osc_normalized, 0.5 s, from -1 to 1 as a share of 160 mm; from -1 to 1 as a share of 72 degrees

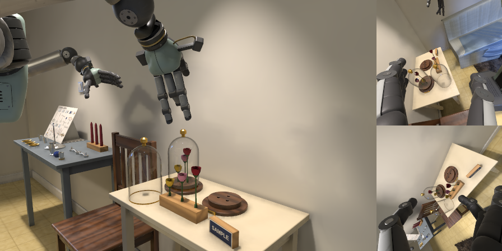R 470 -383 453, 68 33 -65, -44 -52 -73, 85, tips 0 -56 145, 23 103 129, 0 47 146, -23 103 129. L 460 218 443, 10 -89 -45, -92 9 -39, 126, tips 0 76 145, 23 -74 147, 0 -74 147, -23 -74 147. Base. Camera 89 -957 465, 56 81 -15, 82 -57 -1

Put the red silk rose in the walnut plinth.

[0.361, 0.221, -0.460, 0.332, 0.249, -0.375, 0.05, 0.000, 0.074, 0.001, 0.000, 0.000, 0.000, 0.000, -0.046, 0.000, 0.000, 0.000, 0.000, 0.003, 0.001, 0.003, 0.000, 0.000, 0.000, -1.00, 0.000, 0.000, 0.000, 0.000, 0.000, 0.000, 0.000, 0.000, 0.000, 0.000, 0.000, 0.000, 0.000, 0.000, 0.000]
